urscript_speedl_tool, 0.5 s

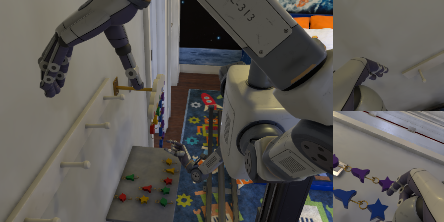R 6 993 1234, -93 -34 15, 16 1 99, 32, tips 15 15 125, 15 79 126, 7 44 67, -10 41 58, -22 40 53. L -102 200 395, 0 100 0, 100 0 -1, 96, tips 15 12 123, 21 -106 124, 4 -106 125, -13 -107 122, -28 -104 102. Base. Camera 1120, 0 53 85, 100 0 0

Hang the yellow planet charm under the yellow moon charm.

speedl(in_tool([-0.028, 0.000, -0.048, -0.13, -0.70, 0.05]), a=5) # right
rq_move(154) # right
set_thumb([0.000, 0.002, 0.000]) # right
set_index([0.000, -0.002, -0.002]) # right
set_middle([0.000, -0.001, 0.009]) # right
set_ring([0.000, 0.001, 0.007]) # right
set_little([0.000, -0.002, 0.007]) # right
speedl(in_tool([0.000, 0.000, 0.000, 0.00, 0.00, 0.00]), a=5) # left
rq_move(0) # left
set_thumb([0.000, 0.000, 0.000]) # left
set_index([0.000, 0.000, 0.000]) # left
set_middle([0.000, 0.000, 0.000]) # left
set_ring([0.000, 0.000, 0.000]) # left
set_little([0.000, 0.000, 0.000]) # left
set_base([0.000, 0.000, 0.000])
